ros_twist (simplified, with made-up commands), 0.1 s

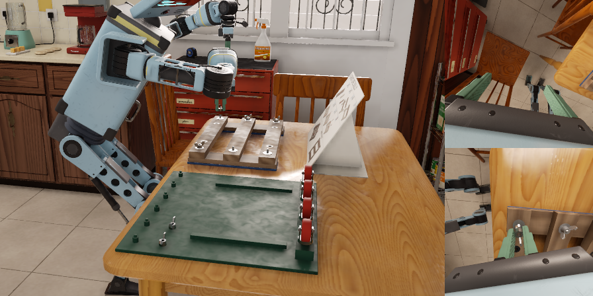R 409 -41 852, 1 0 -100, 99 12 1, 17. L 449 377 1019, 1 0 -100, 0 -100 0, 110. Base. Camera 367 -1925 1338, 3 94 -33, 100 -2 2

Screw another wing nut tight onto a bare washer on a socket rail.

right_twist: {linear: {x: 0.000, y: 0.000, z: -0.035}, angular: {x: 0.00, y: 0.00, z: -0.43}}
right_gripper: {position: 0.009}
left_twist: {linear: {x: 0.000, y: 0.000, z: 0.000}, angular: {x: 0.00, y: 0.00, z: 0.00}}
left_gripper: {position: 0.110}
cmd_vel: {linear: {x: 0.000, y: 0.000}, angular: {z: 0.00}}
